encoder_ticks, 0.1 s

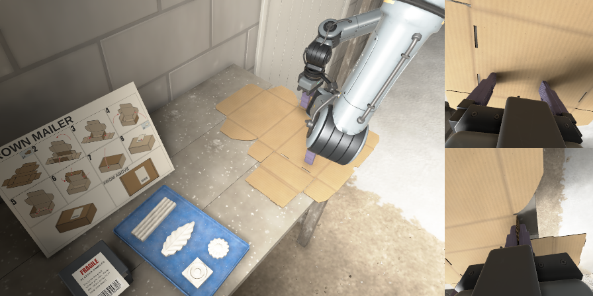R joints 18 16 -54 72 -53 -60 100, 344 -77 816, 0 0 -100, 0 -100 0, 7. L joints 1 26 -64 90 -28 -65 93, 184 80 795, 0 0 -100, 1 -100 0, 93. Torso joints 646. Base. Camera -89 857 1630, 45 -50 -74, -72 -69 3
2250,2230,1435,2873,1448,1368,3188,7,2061,2338,1318,3074,1724,1312,3103,93,646,0,0,2048

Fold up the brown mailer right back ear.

2249,2232,1437,2876,1446,1368,3189,4,2067,2336,1306,3062,1737,1321,3098,94,646,0,0,2048
